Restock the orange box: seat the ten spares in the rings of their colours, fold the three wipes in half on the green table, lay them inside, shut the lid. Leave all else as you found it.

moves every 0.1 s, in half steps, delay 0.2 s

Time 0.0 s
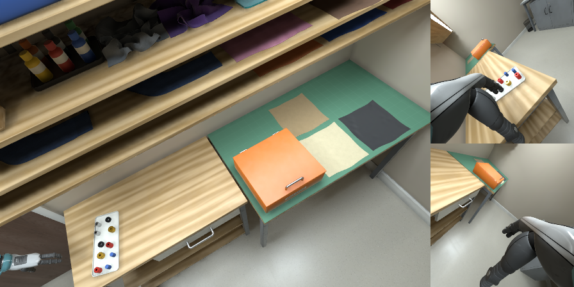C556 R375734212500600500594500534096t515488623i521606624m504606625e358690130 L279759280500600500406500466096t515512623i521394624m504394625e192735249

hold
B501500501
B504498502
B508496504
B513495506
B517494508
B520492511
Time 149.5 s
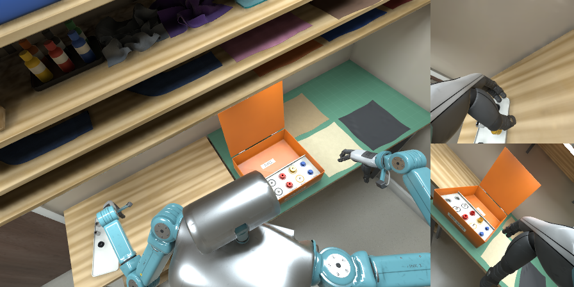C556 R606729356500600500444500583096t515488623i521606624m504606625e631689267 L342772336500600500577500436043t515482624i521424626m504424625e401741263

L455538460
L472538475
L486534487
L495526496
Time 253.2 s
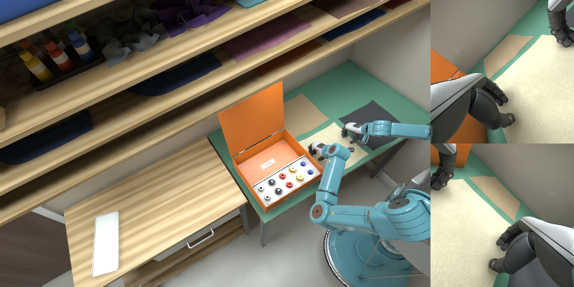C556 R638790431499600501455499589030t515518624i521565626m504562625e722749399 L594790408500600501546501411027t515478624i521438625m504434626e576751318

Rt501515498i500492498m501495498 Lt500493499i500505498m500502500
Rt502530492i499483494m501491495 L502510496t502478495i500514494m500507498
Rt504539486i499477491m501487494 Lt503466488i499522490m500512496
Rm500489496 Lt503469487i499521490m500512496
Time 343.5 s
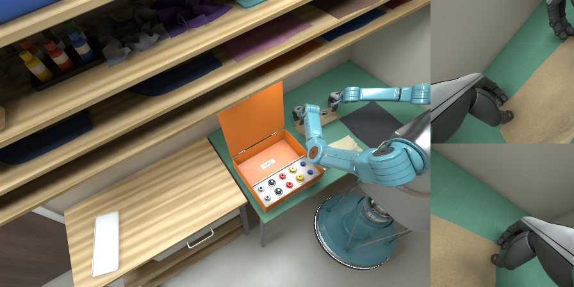C556 R632790485500600496492504600021t516529624i521566626m504564625e703727440 L582790467501600496527496404020t515471624i521434626m504436625e581729374

Rt500504500i500493500m500495500 L501512494t500496500i500508499m500505500
Rt499504500i500492499m500495500 Lt500496500i500509499m500505500
Rt499504500i500490499m500495500 Lt499496500i500508499m500505500
R502510492t500505500i500489499m500495500 Lt499496500i500510499m500505500
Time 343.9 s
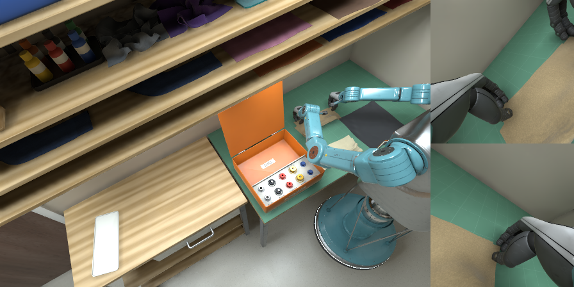C556 R632790486500600496492504600012t515534625i521564627m504558625e703727440 L582790467501600496527496404011t516466624i521437627m504442625e581729374

R502510492t500505500i500488498m500495500 Lt500496500i500509499m500505500
Rt500505500i500488498m500495500 Lt500495500i500510499m500505500
Rt500505500i500489498m500494500 Lt500495500i500512498m500505500
Rt500506500i500490498m500495500 L502512492t500495500i500512497m500505500
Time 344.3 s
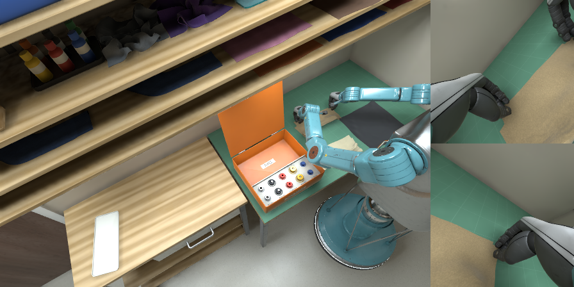C556 R632790485500600496492504600000t515540625i521557627m504551626e703727440 L582790467501600496527496404001t515461625i521442628m504448625e581729374

Rt500505500 Lt500495500m500504500
Rt500506499 Lt500495500m500501500
R500508496t501510496i499492497m500496498 Li499503499m500502499
R500510496t502518492i498486494m500493496 Lt501489496i498509497m500505498
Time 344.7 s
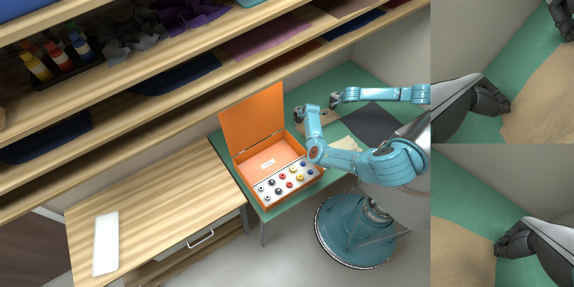C556 R632790485500600495492505600000t515542625i522551626m504548626e703727440 L582790466501600496527496404000t515459625i522450626m504451626e581729374

Rt503524488i497482492m501491495 Lt502478491i498516493m501509496
L498512495t503473488i498520491m501511495
hold
hold
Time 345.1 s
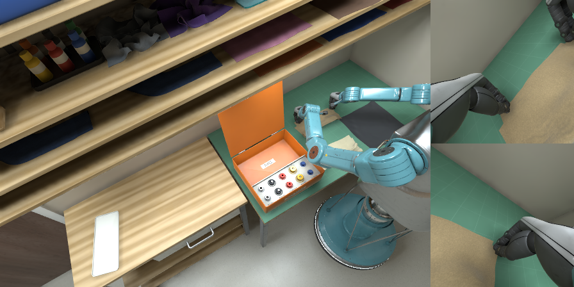C556 R632791485500600495492505600000t515546624i523549625m506547625e703727440 L582790466501600496527495404000t513457625i518450625m504452625e581729374

Lm502507496
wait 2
R500504496500500500500 L498506495
R501500494 L499502493500500500500
R499494493 L497496492502500501500
R501486494503500499500 L499488493
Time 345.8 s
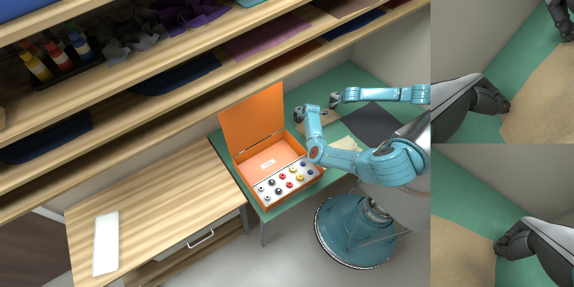C556 R632791485500600496492504600000t515545624i522550626m507546625e703728440 L583791466501600495527495404000t512456625i520452625m502454625e581729374

R500482496 L500484496502500501500
R502486496503500499500 L500486496502500501500
R501490498 L499490497502500501500
R501494498t500498501i499500500m497504500 L501492498
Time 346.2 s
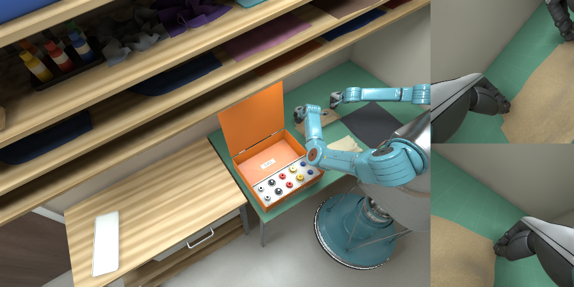C556 R632788484500600497492503600000t515545624i522550626m507546625e704728440 L582788465501600497527497404000t512456625i520452625m502454625e579730371

R500496500i499501500m497505500 Lt503501499i501498500m502496500
Rt499498500i499501500
Rt500500499i500499499 Lt502500500
Lt502488496i499508497m501502498
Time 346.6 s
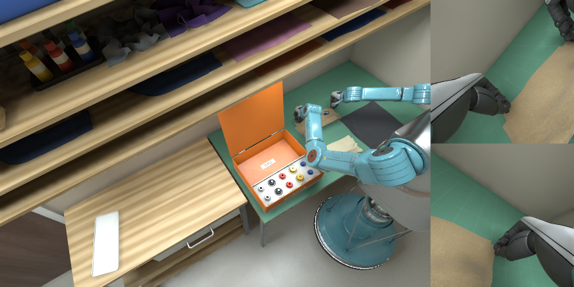C556 R632787484500600497492503600000t514543624i522551626m504549625e705727440 L583787464500600497527497404000t514457625i521449626m503451625e579731370

Rt501502499m500499500 Lt501494499i499505499m500501500
Rt501503499 Lt501496499i500503499m500501500
Lt501498499i500502499
Lt501499499i500501499m500501500
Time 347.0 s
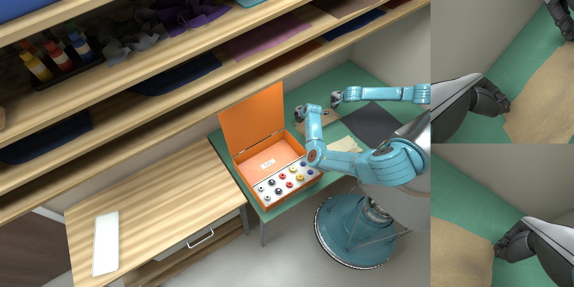C556 R632786484500600497492503600000t513541624i522548625m504551625e705727440 L583787464500600497527497404000t514457625i521448626m504450625e579731370

Lt501499499i500499500
Lt501498499
Lt501497499
hold
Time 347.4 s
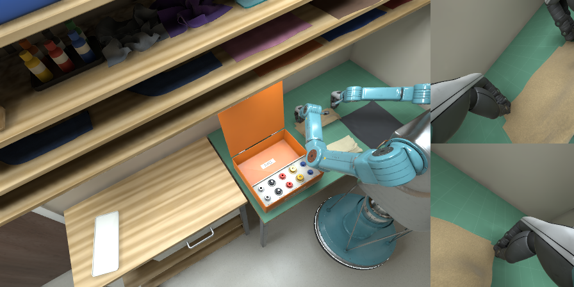C556 R632787484500600497492503600000t513541624i522548625m504550625e705727440 L583787465500600497527497404000t514460625i521451625m504451625e579731370

Rt501502499
hold
Rm501499500
Rt501503499
Li501498500
Rm500499499
Lt500497499
Lt500498499
hold
Lt500497499
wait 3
Lt501497499
Ri501503501
hold
hold
Ri501502500
hold
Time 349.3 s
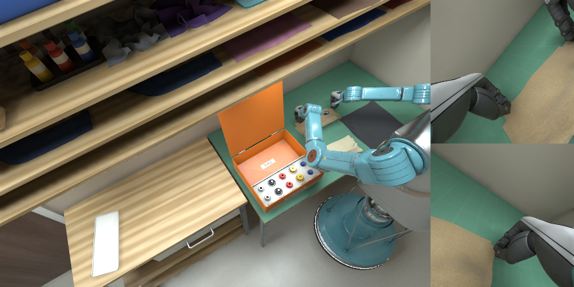C556 R632787484500600497492503600000t513541624i523549625m504550625e705727440 L583787465500600497527497404000t514460624i522451625m504451625e579731370

hold
Ri500502500
hold
hold
hold
Rt500503499
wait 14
Li501497500
hold
Rt500502499 Lt500497498
hold
Li500498500m500500499
Ri501503501 Lt500496499
R501492498t500500499i502507501m500502500 L500494500t500499500i501494501m500497500
R502480496t500489501i503515503m500510501 L501484498t500509501i502485502m500490501
R502466496502496501500t500479501i501523502m500518501 L501470498t500520500i502477502m500477502
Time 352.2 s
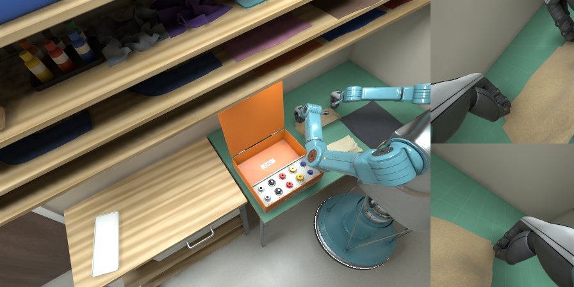C556 R632786483500600497492503600000t513541623i523549625m504551625e705727440 L583786465500600497527497404000t513460624i522451625m504450625e579731370

R503458499502492501500t501478500i501524500m500520500 L502460496500498500500t501521500i500478501m500484500
R502460505502484501500t501486500 L504458502502492501500i499485499m500487500
R502468514502474501500t501495500i498507498 L512466508504482502500t501506500i498494498m500494499
R503476526502468501500 L522472520504476500500
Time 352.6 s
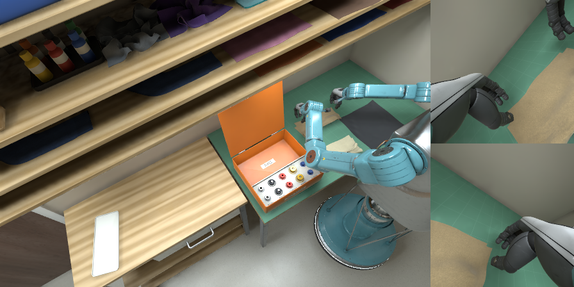C556 R633778483500600499486501599038t513519624i524573627m504571625e708726442 L583779464500600498529498404036t514480624i523427627m504430625e578730370

R507482537502466501500m500501500 L529478528502476501500
R507486546502466501500t501501500 L532484534502478501500t500499500
R507490555502468501500i499499500e519468525 L534490535502480501500i500501500e534482539
R506494556504472502500 L533492532504484502500e524474538
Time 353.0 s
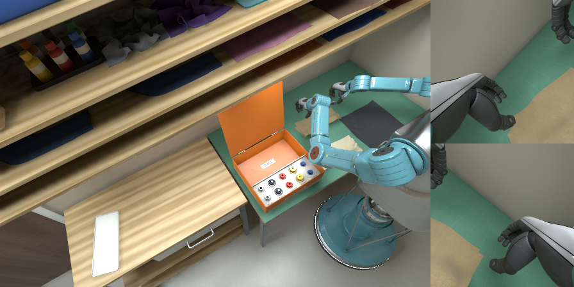C556 R634774489500600500465500594040t514519624i522575626m504573625e712723445 L587774469500600500543500410041t514482624i522425625m504426625e582730374

R506496552504478502500t501501500 L528496529502488501500t501499500i499501500e516472535
R506498538502482501500 L522498524502490501500e512476530
R502498528500488500500 L516498517502492501500e509482522
R500498518500494500500 L510498512e505488513
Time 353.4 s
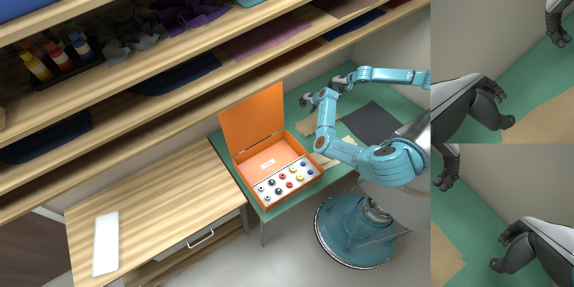C556 R635773501499600502447498585039t515520624i521574626m504573625e715716450 L594773476499600501554502416039t515481624i521426625m504426625e589724383

hold
hold
R500500500
hold
hold
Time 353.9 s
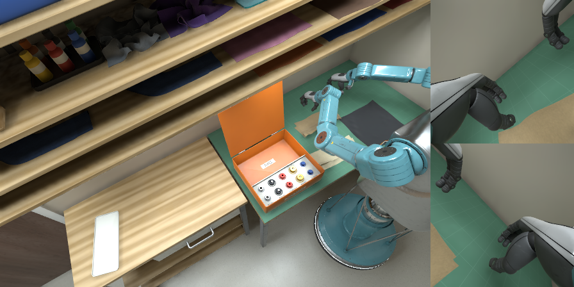C556 R635773503499600502445498583039t515520624i521574626m504574625e715715451 L595773477499600502555502417039t515480624i521426625m504426625e589722385

R501502498
R501502498500498500500
hold
R500500500500500500500
hold
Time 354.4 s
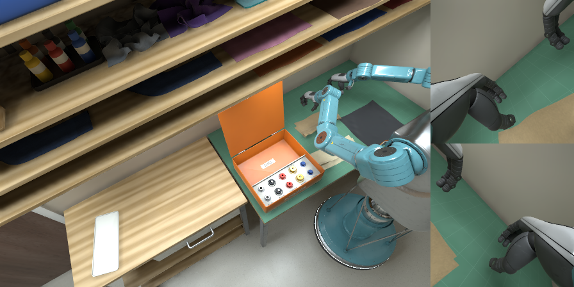C556 R635773503499600502444498583039t515520624i521574626m504574625e715715451 L595773477499600502555502416039t515480624i521426625m504426625e589722385

hold
Re497512492
Re493528479
Re488538470
Re483540467
Re479540465
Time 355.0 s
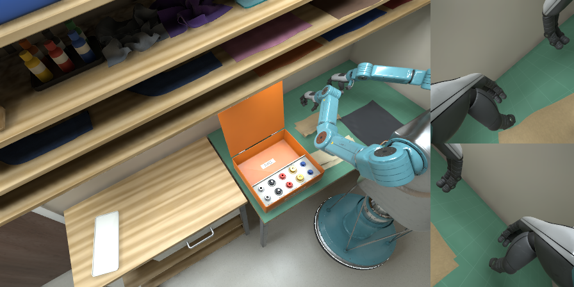C556 R635773503499600502444498583039t515520624i521574626m504574625e713720447 L595773477499600502555502417039t515480624i521426625m504426625e589722385

Re476538464
Re472536462
Re468534462
Re465530463
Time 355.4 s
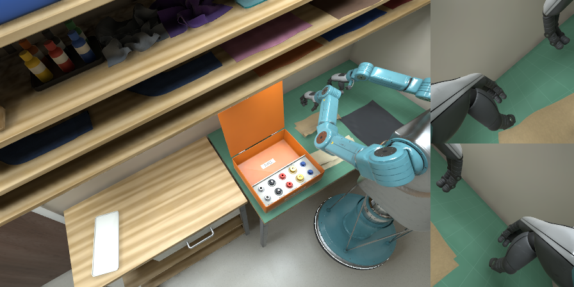C556 R635773503499600501444498583039t515520624i521574626m504574625e708728440 L595773477499600502555502416039t515480624i521426625m504426625e589722385

Re463526462
hold
hold
hold
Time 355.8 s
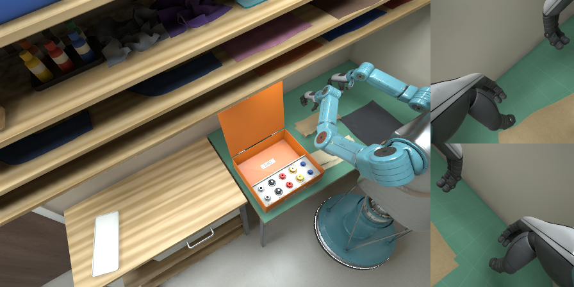C556 R635773503499600502444498583039t515520624i521574626m504574625e703733434 L595773477499600502555502416039t515480624i521426625m504426625e589722385

B499500500
B493495497
B482487492
B470478486
B461471482
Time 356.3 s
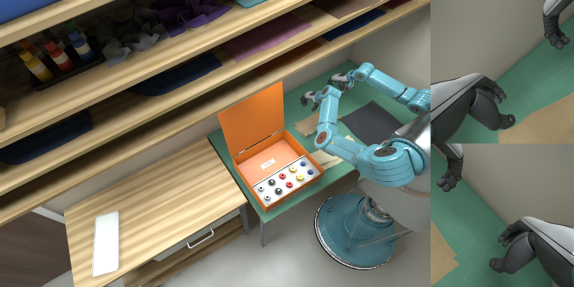C556 R636773503499600502445498583039t515520624i521574626m504574625e703733432 L596773477499600502555502416039t515480624i521426625m504426625e591722384

L504498497 B456467479
B455467479
B458469480
B464474483
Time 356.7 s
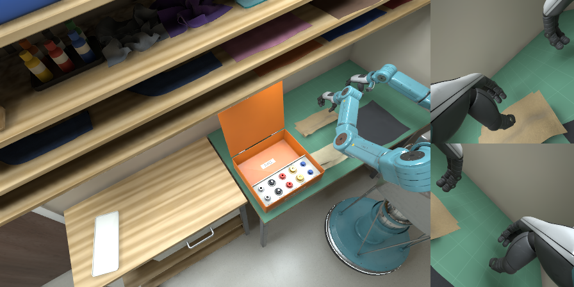C556 R663773496499600502449498586039t515520624i521574626m504574625e725733422 L622773472499600502550502414039t515480624i521426625m504426625e610722380

B474481488
B486490493
hold
hold
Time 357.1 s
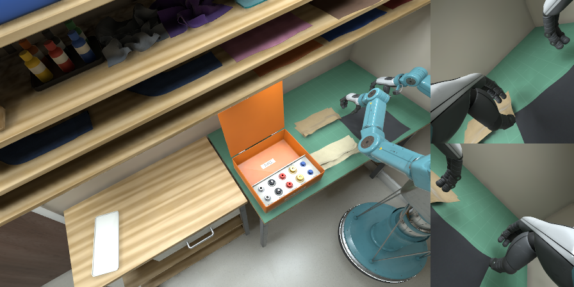C556 R689773487499600502454498589039t515520624i521574626m504574625e747733410 L647773465499600502546503411039t515480624i521426625m504426625e630722374

hold
hold
hold
hold
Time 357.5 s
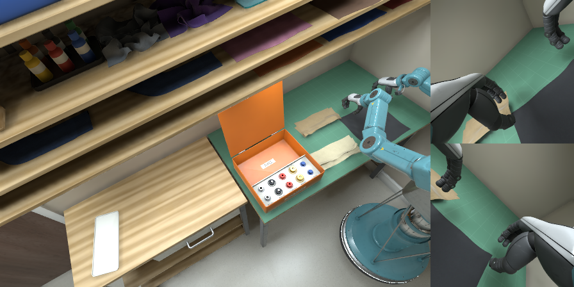C556 R689773486499600502454498589039t515520624i521574626m504574625e748733409 L647773465499600502545502411039t515480624i521426625m504426625e631722374

hold
R500508500 L500508500
R500518500 L500518500e499496502
R500530500e504500502 L500532500e496494505
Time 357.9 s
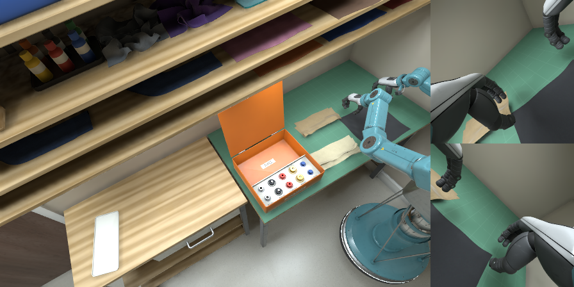C556 R690773486499600502454498589039t515520624i521574626m504574625e748733409 L647773465499600502545502411039t515480624i521426625m504426625e631722374

R499538502e510496507 L500538500e496492507
R501542503e505498504 L501542498e501494507
R500542500e496500498 L500540500e505492507
R501538498 L500538500e506490510
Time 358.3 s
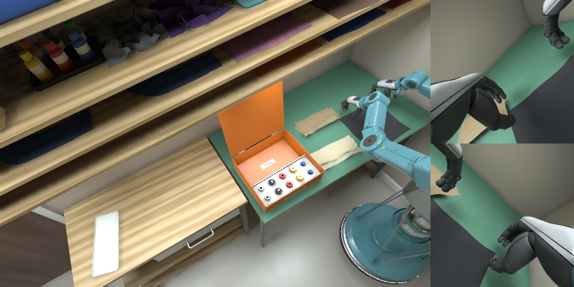C556 R690780487499600502454498589039t515520624i521574626m504574625e749733410 L647780465499600502545502411039t515480624i521426625m504426625e631721375

R500532500500502500500 L500532500498500499500e506490510
R500524500 L500524500e505492507
R497516501 L500516500e505496504
R500508500 Le504498502
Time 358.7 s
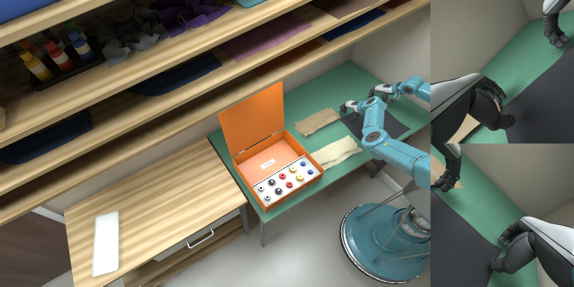C556 R690787487499600502454498589039t515520624i521574626m504574625e748733409 L647787465499600502545502411039t515480624i521426625m504426625e632719376

hold
L500500500
hold
hold
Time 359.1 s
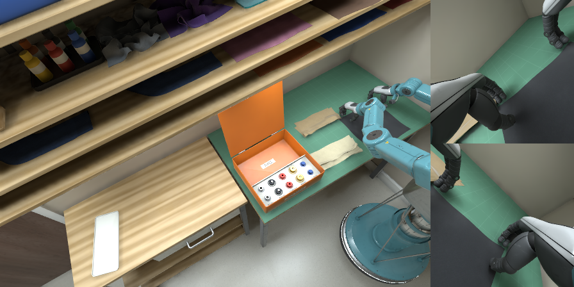C556 R690789487499600502455498589039t515520624i521574626m504574625e748733409 L647789465499600501545502411039t515480624i521426625m504426625e633719377

hold
hold
R499498502
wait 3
R500502500 L500502500
R500506500 L500506500
R500508500 L502508501
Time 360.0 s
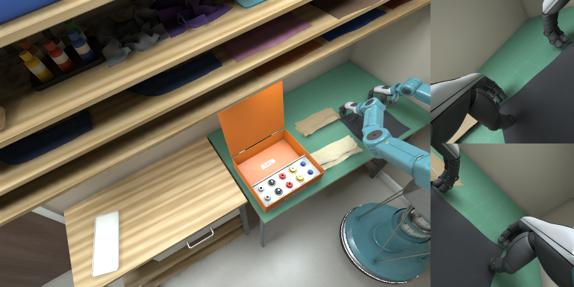C556 R690789487499600502455498589039t515520624i521574626m504574625e747733409 L647789465499600501545502411039t515480624i521426625m504426625e633719377

R500508500 L500508500
R500508500 L500508500
R500508500 L500508500
R500508500 L500508500
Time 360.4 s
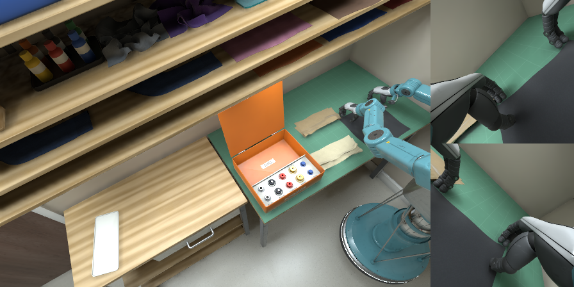C556 R690790487499600502455498589039t515520624i521574626m504574625e747733409 L647791465499600501545502411039t515480624i521426625m504426625e634719377

R500510500 L500510500
Lt500499501
R500510500t500501501 L498508499t501499501
hold
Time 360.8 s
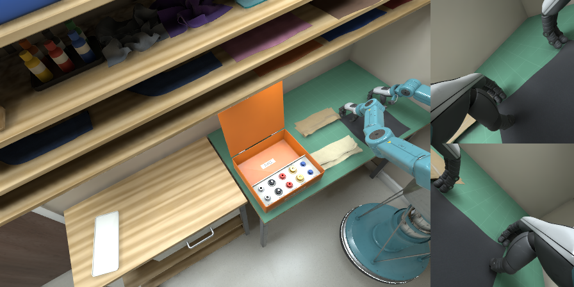C556 R690790487499600502455498589039t515519624i521574626m504574625e747733409 L648791465500600501545501411039t514480624i521426625m504426625e635718377

Rt501501501
Rt501502500
Lt502500500
hold
R500510500500500500500
R500510500496500498500 L498508499496500498500
R500510500493500496500 L497508501495500497500
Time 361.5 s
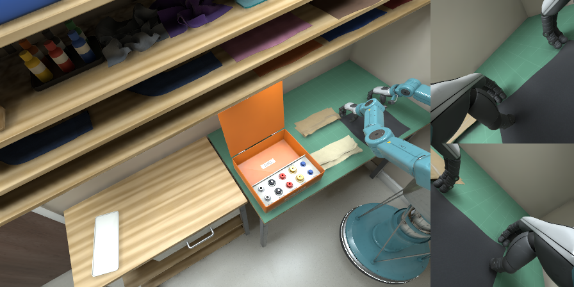C556 R689790487499600501455498589039t515520625i521574626m504574625e746733410 L648790465500600501545501411039t515480624i521426625m504426625e635718377

L499508502
Rt501502500 L500508500498498499500
Rt501500500
Rt500499500 L499508497498500499500i501499501
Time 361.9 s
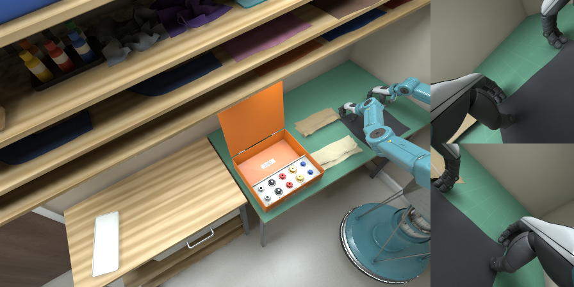C556 R689791487500600499455501589038t515521625i521573625m504574625e745731411 L647791465501600499545499411038t516480624i520427625m504426625e635718378

Lm500500501
Li501498501
Lt499500500
hold
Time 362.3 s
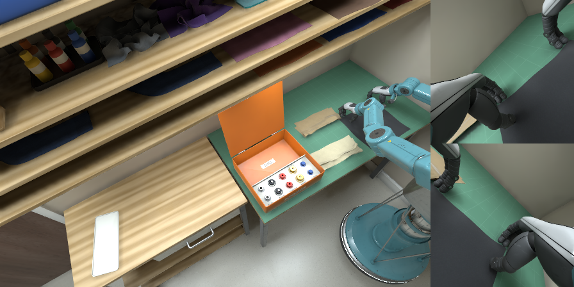C556 R689791487500600499455501589038t515520624i521573625m504574625e745732411 L647790465501600500545499411038t515480624i521428626m504426625e635718378

hold
R501510498t500505500i500495500m500495500 Lt500495500i500505500m500505500
Lt500495500i500506500
Ri500494500m500495500 Lt500495500i500506500m500506500
Rt500506500i500494500m500495500 Lt500496500i500507500m500506500
R502512496t500506500i500493500m500495500 Lt500496500i500508499m500506500
Rt500505500i500492499m500495500 Lt500496500i500509499m500506500
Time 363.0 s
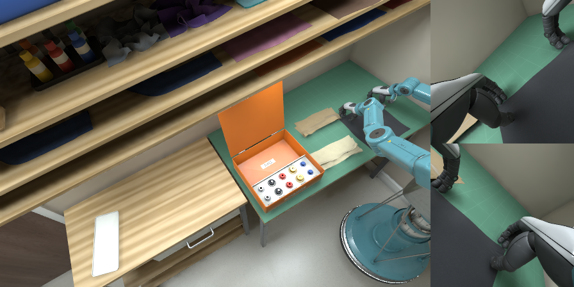C556 R689790487500600499455501589032t515523625i521572626m504569625e745732411 L647790465501600500545499411030t515475624i521429626m504431626e635718378

Rt500506500i500491499m500495500 Lt500496500i500510499m500506500
Rt500505500i500490499m500495500 L503508495t499496500m500506500
Rt500507499m500495500 Lt499496500i500511499m500506500
R504512497t500507500i500493500m500495500 Lt500496500i500510499m500506500
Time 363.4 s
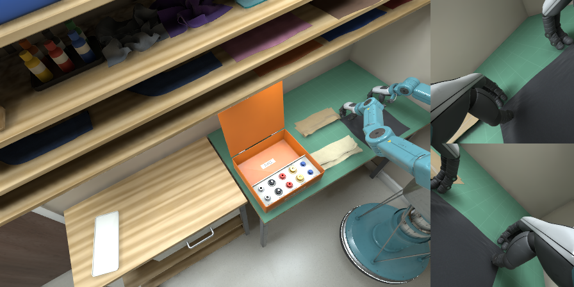C556 R689790488500600499455501589021t515529625i521567626m504562625e745732411 L647790466501600500546500411019t516470624i521432627m504439626e635718378

Rt500504500i500494500m500495500 Lt500495500i500510499m500506500
R503510499t500501499i500493499m500494499 Lt500495500i500511498m500506499
Ri500491499m500494500 Lt500495500i500511498m500506499
Rm500495500 Lt500495500i500510499m500506500
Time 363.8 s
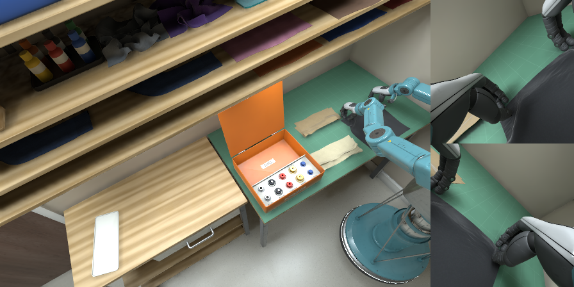C556 R689790487500600499455501589012t515531626i521560626m504557626e745731411 L647790465501600500545499411009t515466625i521438627m504446626e635718378

Ri500494500m500495500 L500510496t500495500i500509499m500504500
Ri500494499m500494500 Lt500495500i500509498
Rt500506499i500496499m500498499 Lt500494500
Rt501515496i499491496m500496497 Lt500494500i500504499
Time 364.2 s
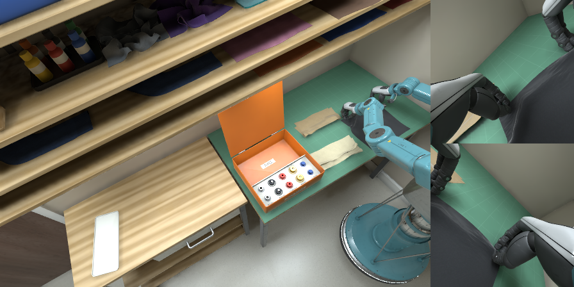C556 R689791488500600499455501589006t515531624i521552626m504551626e745731411 L647790465501600500545499411000t515460625i521447626m504452626e635717378

R502512496t502523492i498487494m501493496 Lt500494498i499505498m500502499
Rt503524491i498487494m501493497 L499510497t501486494i498512495m500505497
Lt503477490i497518492m501508496
Rt504524491 Lt503474489i497519491m501508495
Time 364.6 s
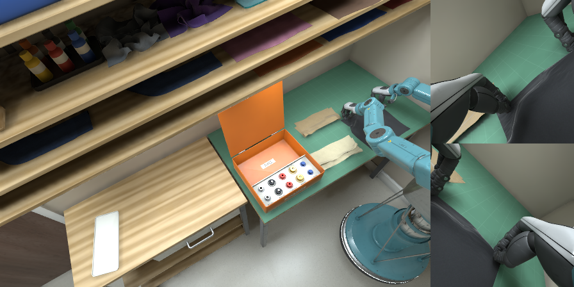C556 R689791487500600498455502589000t514534624i519545623m505546624e745731411 L648790465501600499545499411000t515457625i522449626m504453625e636717378

Rm500493497
R502510501t504524491
L496510500m501507497
Rt503525491i497490495m500493496
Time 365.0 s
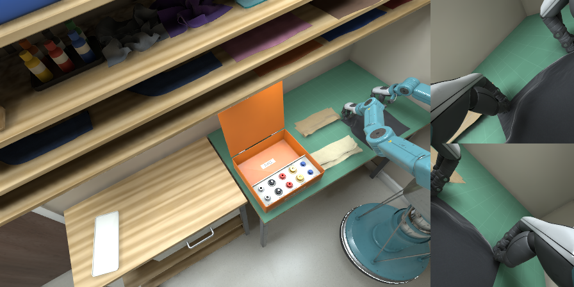C556 R689791487501600498455502589000t514535624i522543623m505546624e745731411 L648791465501600499545498411000t514455625i522451625m504455624e636717378

hold
R502510501
Ri498489494
hold
L496508500
hold
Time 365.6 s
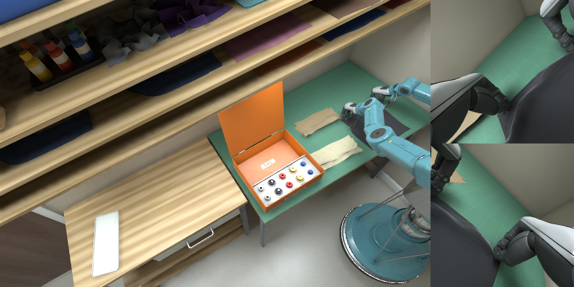C556 R689791487501600498455502589000t514536624i521544624m506547625e745731411 L648791465501600499545498411000t514455625i522451625m503455625e636717378

hold
L496510500
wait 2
R502506501 L494506499t504476490i497516492m502505496
R503502499 L494502499t503488495i498506497m501498499
R503494499 L496494500t502512500i500488501m500481502e487496500
R502486496 L496488498t502525501i500478501m499469503e483492503
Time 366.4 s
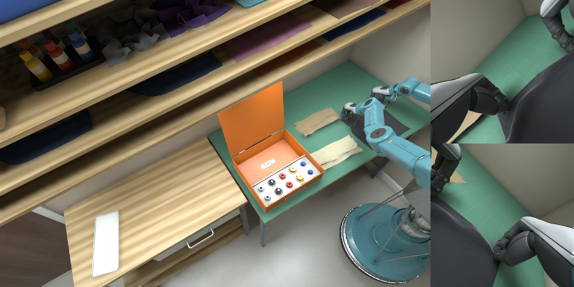C556 R689791487501600498455502589000t514536624i522544624m506547625e745732411 L648791465501600499545498411000t513455624i522451625m503455624e636718378

R502480496502500501500 L498484499i500478500m499473501e481492502
R502478496 L501484498502500501500t500521500i499481499m501484499e484494501
R502480496 L501482498i499490499e482494505
R502480496 L501482498e484494505
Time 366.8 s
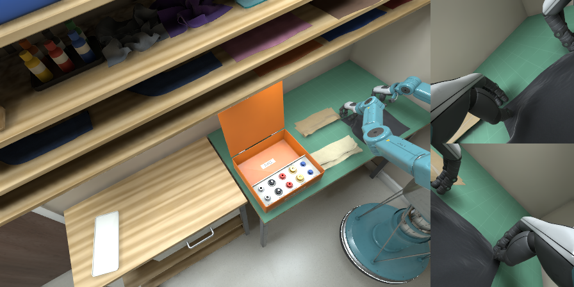C556 R690788486501600499455501589000t514536624i522545624m506547625e747732410 L647788465501600499546498411034t516476625i522429626m503426626e631716378

R502484496502500501500 L499486497499500502500i500499500e487492505
R499486497 L500488500e491490505
R499490497 L502490501e493490505
R501492498 L500494500e494492504
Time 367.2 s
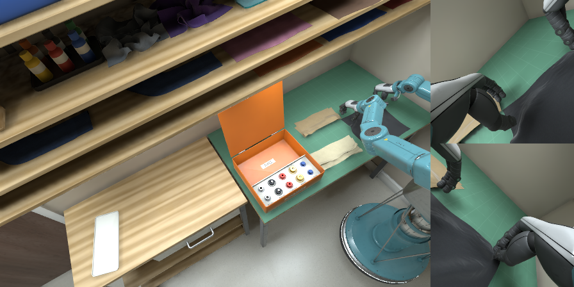C556 R690784486500600500455501589000t514536624i522545624m506547625e749733410 L647785464500600499546499411047t515484625i521422625m504422625e629715379

hold
L500498500
hold
hold
